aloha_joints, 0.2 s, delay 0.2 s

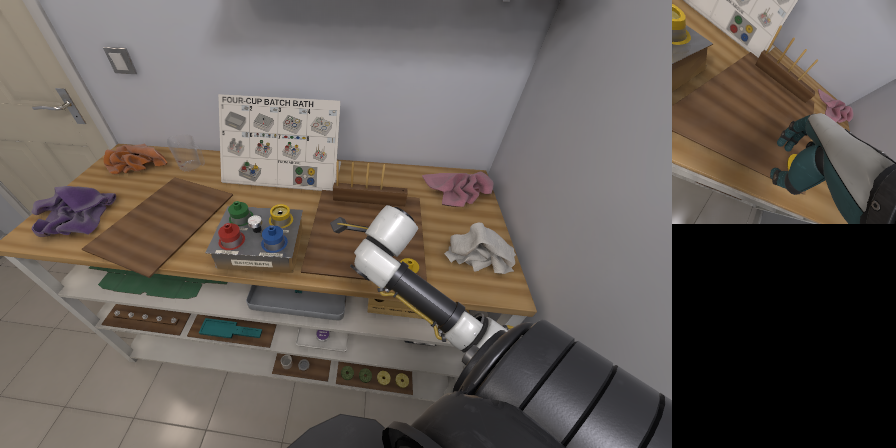R joints -8 37 117 4 -86 61, 386 -435 102, 1 0 -100, 67 -74 0, 34, tips 14 22 124, 23 71 125, 6 72 126, -10 40 66, -21 39 60. Torso joints 450. Base. Head -37 45. Camera 55 -54 695, 57 -43 -70, -60 -80 0
[-0.134, 0.638, 2.045, 0.078, -1.506, 1.068, 0.35, 0.014, 0.022, 0.124, 0.023, 0.071, 0.125, 0.006, 0.072, 0.126, -0.010, 0.040, 0.066, -0.021, 0.039, 0.060, 0.450, 0.000, 0.000, 0.000, -0.648, 0.779]

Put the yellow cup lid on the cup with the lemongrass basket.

[-0.133, 0.669, 1.925, 0.031, -1.571, 1.329, 0.35, 0.015, 0.023, 0.124, 0.023, 0.070, 0.125, 0.006, 0.072, 0.125, -0.010, 0.040, 0.065, -0.021, 0.039, 0.060, 0.450, 0.000, 0.000, 0.000, -0.647, 0.779]
